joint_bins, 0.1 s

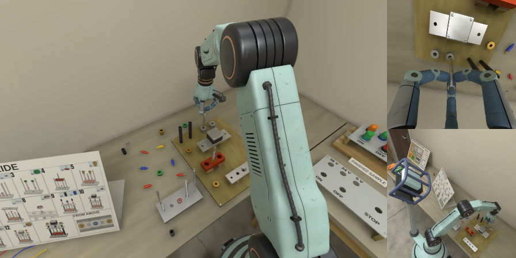R joints 21 34 82 3 57 -95, 523 -206 143, 0 0 -100, 31 95 0, 7, tips 0 -12 132, 10 6 132, -9 5 132. Torso joints 278. Base. Camera 39 166 697, 56 -37 -74, -55 -84 0

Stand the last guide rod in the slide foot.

124 118 141 128 125 132 0 128 129 128 127 127 127 129 128 127 128 128 128 128
